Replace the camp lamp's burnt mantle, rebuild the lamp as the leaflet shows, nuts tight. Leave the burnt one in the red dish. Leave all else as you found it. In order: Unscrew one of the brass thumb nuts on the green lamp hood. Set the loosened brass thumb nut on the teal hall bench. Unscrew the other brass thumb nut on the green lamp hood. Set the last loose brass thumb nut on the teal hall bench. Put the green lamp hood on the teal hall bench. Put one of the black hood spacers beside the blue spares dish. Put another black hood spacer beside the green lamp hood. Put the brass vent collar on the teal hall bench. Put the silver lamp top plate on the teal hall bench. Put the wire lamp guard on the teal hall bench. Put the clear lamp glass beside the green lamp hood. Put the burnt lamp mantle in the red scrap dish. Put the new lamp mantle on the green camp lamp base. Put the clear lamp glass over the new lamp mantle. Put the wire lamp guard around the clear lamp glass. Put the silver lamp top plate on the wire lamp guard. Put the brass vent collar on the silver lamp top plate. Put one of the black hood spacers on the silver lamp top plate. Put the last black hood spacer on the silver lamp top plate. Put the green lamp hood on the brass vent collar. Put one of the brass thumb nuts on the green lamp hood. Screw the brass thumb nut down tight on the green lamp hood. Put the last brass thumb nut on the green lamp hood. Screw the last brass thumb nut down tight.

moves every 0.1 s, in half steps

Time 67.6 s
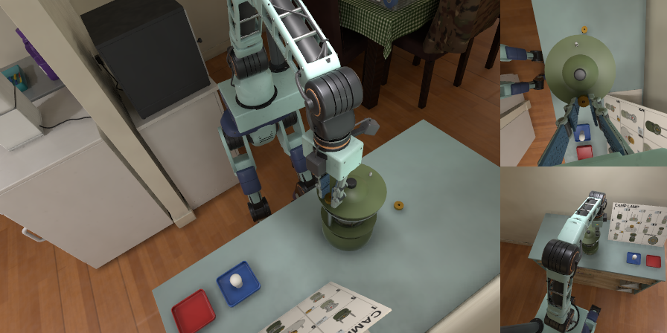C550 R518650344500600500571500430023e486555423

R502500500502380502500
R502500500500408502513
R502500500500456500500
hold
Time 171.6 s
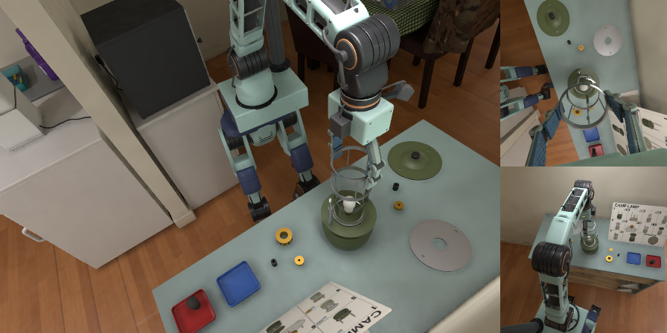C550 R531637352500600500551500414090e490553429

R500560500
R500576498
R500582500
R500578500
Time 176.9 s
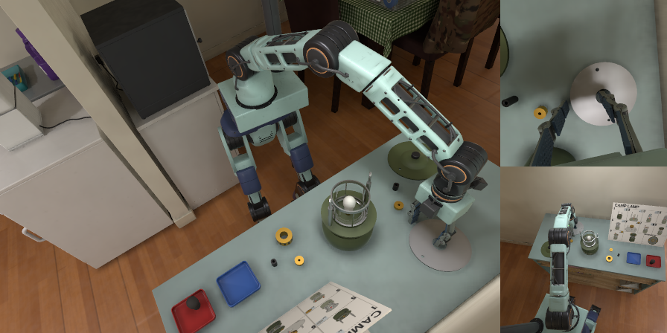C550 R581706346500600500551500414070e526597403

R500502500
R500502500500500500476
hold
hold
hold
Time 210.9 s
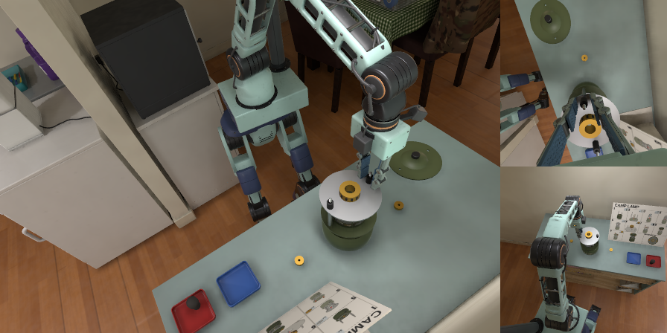C550 R543658360500600500551500414030e496555427

R500458500
R500444500
R504450504500500500508
R512470510
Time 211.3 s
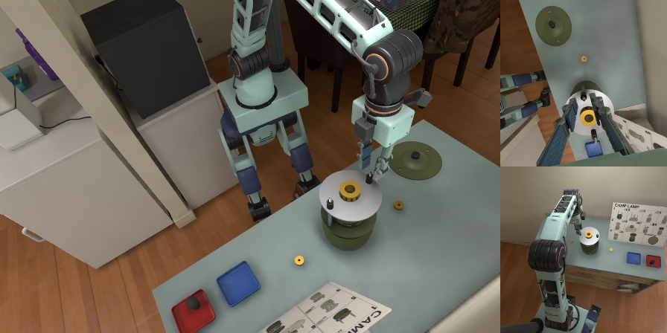C550 R543647360500600500552500414032e495554430

R526498524
R544524540
R558542554
R564554560
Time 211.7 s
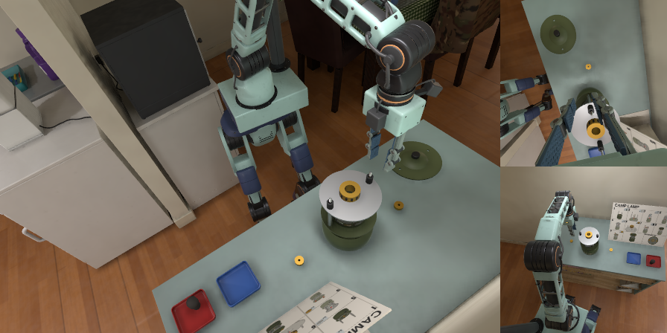C550 R552651368500600500551500414038e497553432

R566558562
R568562562
R568562562
R566564562
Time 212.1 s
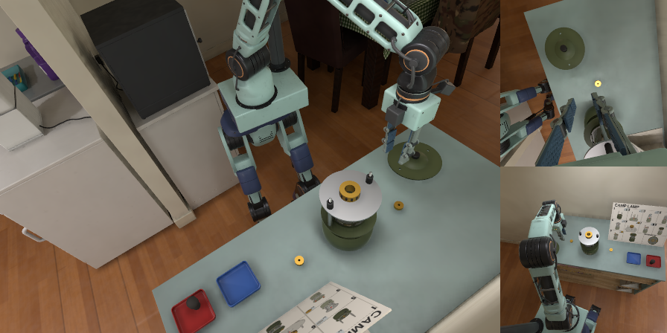C550 R564662380499600500551500414038e505556433

R566562560
R564566560
R564568560
R564568558
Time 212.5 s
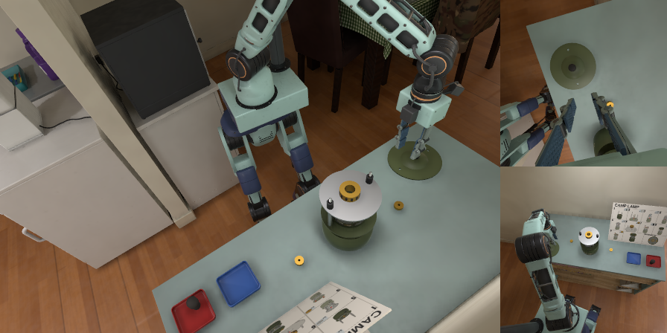C550 R579678395499600500551501414038e515561432

R560566554
R552564548e550532510
R540552538
R524536522
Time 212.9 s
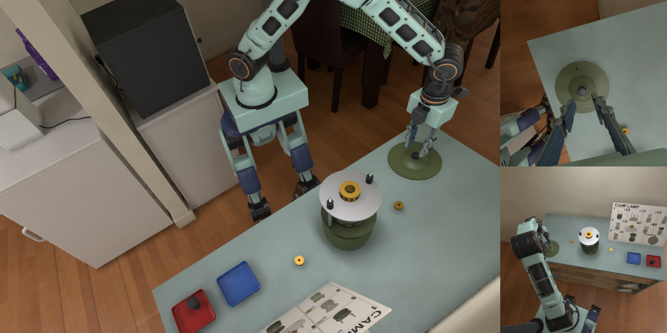C550 R591692406499600500551501414038e526569434

R510520508
R502508502500502498500
hold
hold
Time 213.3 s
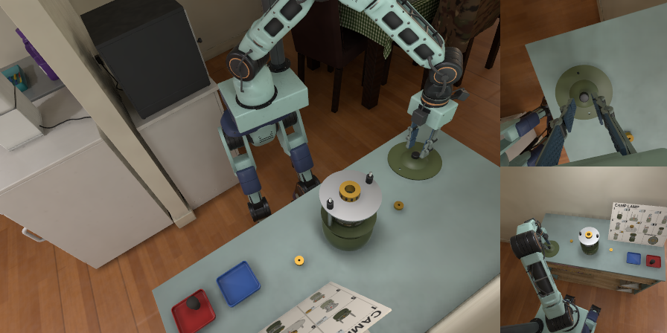C550 R592695407499600500550500414038e528570434

hold
hold
R500508500
R500518500
R502528500
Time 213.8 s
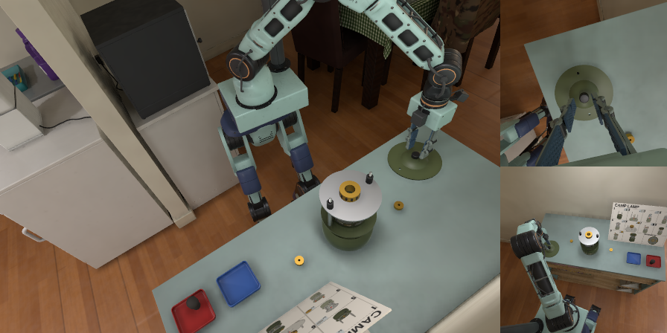C550 R592696407500600500550500414038e529571433

R502528500
R500520500
R498512500
hold
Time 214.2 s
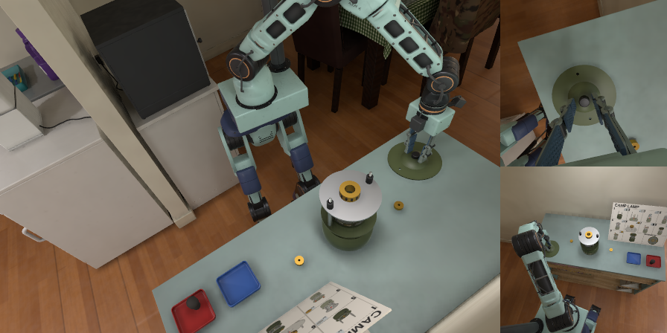C550 R592701407499600500550500414038e530573433

hold
R500500500500498498476
hold
R500500500500500500500
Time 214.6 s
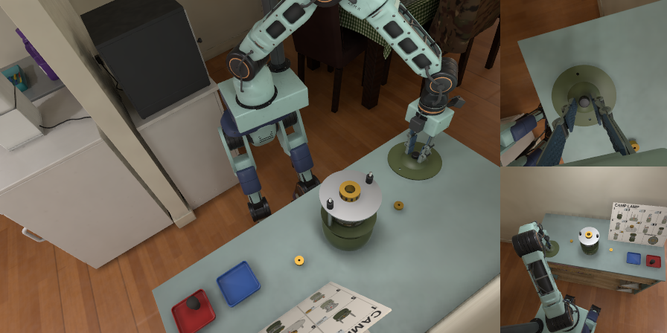C550 R592701407500600500551500414028e530573432

hold
hold
hold
hold
hold
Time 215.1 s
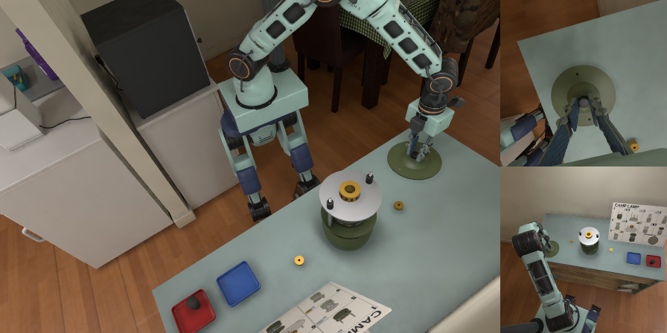C550 R592701407500600500551500414022e530573432

R500484500
R500464500
R498432496
R492408494
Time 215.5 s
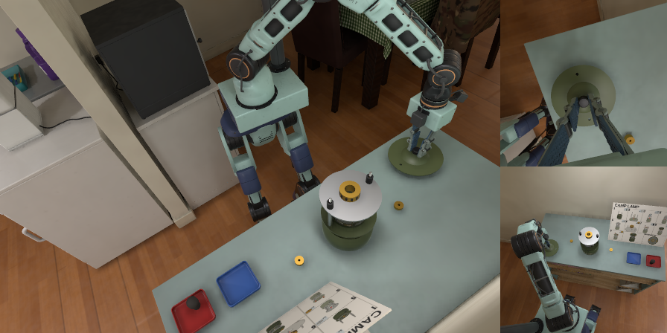C550 R592696407500600500551500414022e527569434

R484394488
R478390482
R470394474
R462398468
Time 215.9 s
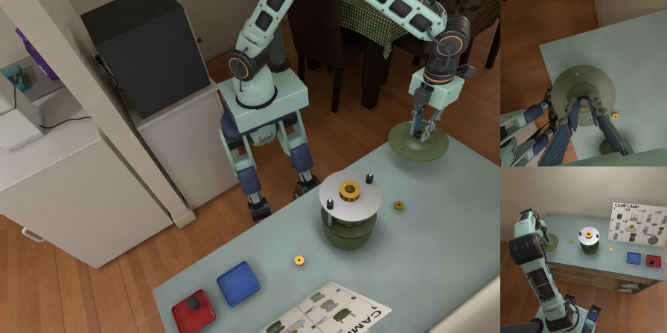C550 R587671403500600500551500414022e516560437

R454408460
R446414454
R438424446
R432432442
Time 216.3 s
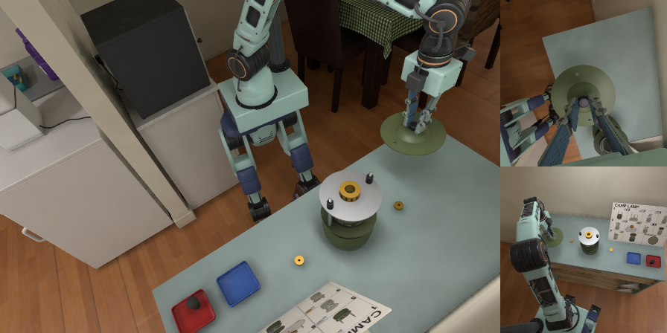C550 R578654395501600500551500414022e505554438

R426442436
R424452434
R420460432
R416466427
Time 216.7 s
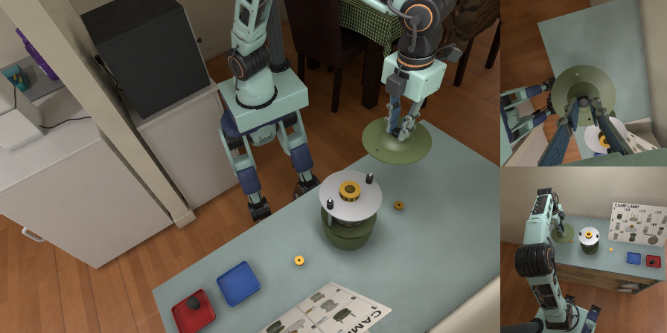C550 R560641378501600500551500414022e497551438

R418476428
R416486427
R416494425
R418502430
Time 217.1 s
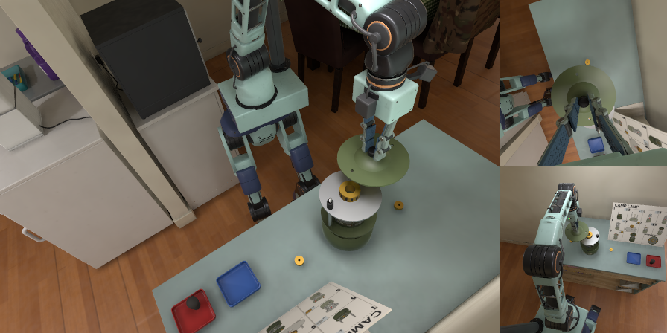C550 R542638362501600501551500414022e492551434

R430510440498500502500e496508478
R450514456
R474518478
R488518492
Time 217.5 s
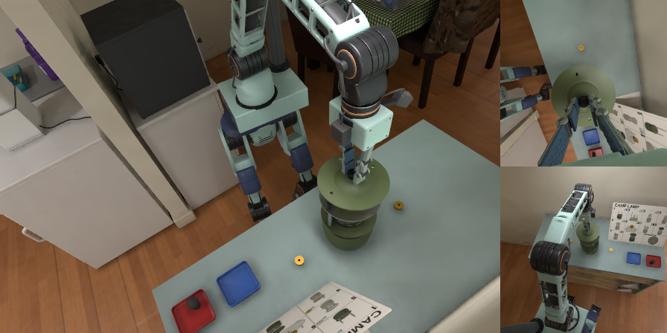C550 R531641352500600500551500414022e491553429

hold
R500502500
hold
hold
R502502500
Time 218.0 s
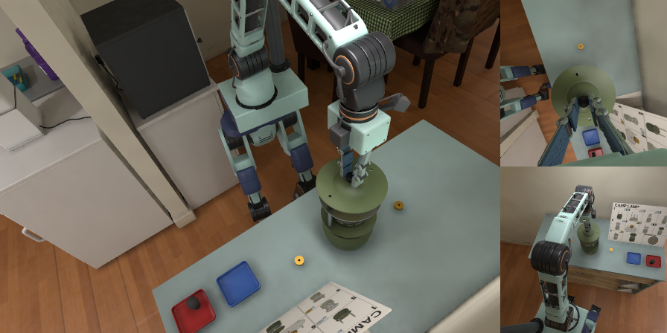C550 R530643352500600500551499414022e491553429

R502508502
R502510502
R500508500
R500504500
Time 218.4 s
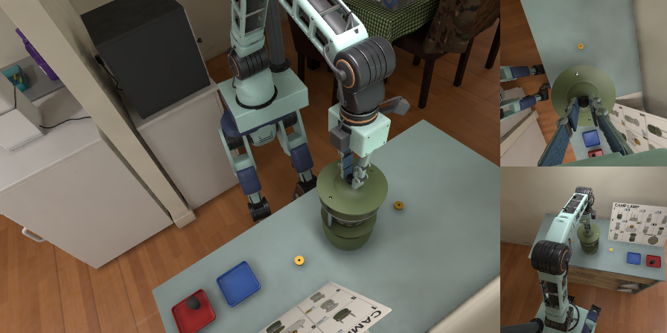C550 R531645352500600500551500414022e492553429

R500502500
hold
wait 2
R502502500
R502514500
